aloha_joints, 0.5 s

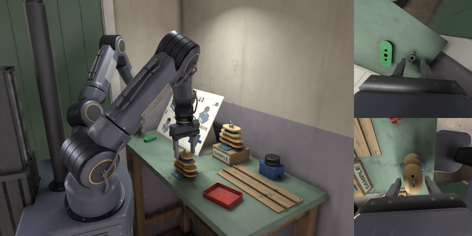R joints -24 52 20 94 -38 57 -35, 412 66 95, 0 0 -100, -98 -18 0, 64. L joints 31 30 -26 95 1 42 -17, 331 550 44, 0 0 -100, -59 81 0, 41. Torso joints 485. Base. Camera 68 -819 528, 32 90 -29, 94 -34 -2
[0.541, 0.521, -0.460, 1.656, 0.021, 0.730, -0.297, 0.37, -0.414, 0.902, 0.356, 1.635, -0.670, 0.996, -0.608, 0.59, 0.485, 0.000, 0.000, 0.000]

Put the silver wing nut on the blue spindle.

[0.547, 0.520, -0.447, 1.663, 0.009, 0.723, -0.337, 0.37, -0.407, 0.842, 0.377, 1.636, -0.639, 1.050, -0.626, 0.59, 0.485, 0.000, 0.000, 0.000]
